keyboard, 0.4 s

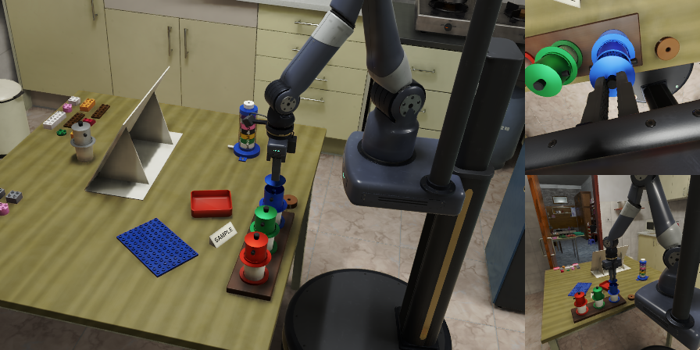R 81 852 1246, 0 100 0, 12 0 99, 13. Base. Camera 1813, 3 57 82, 100 -5 0

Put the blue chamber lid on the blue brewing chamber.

> a1 w1 x2
